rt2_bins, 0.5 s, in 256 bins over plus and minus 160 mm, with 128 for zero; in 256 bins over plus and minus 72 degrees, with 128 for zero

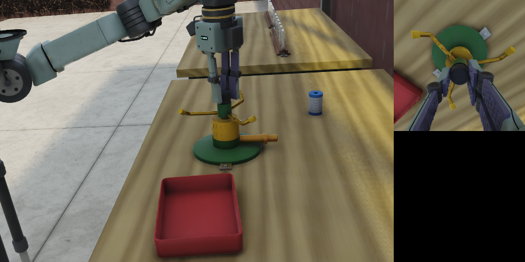R 654 -375 133, 0 0 -100, 91 41 0, 26. Base. Camera 339 -1166 431, 28 87 -41, 94 -34 -8

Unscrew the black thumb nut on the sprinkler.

0 128 128 128 128 128 159 221 128 128 128
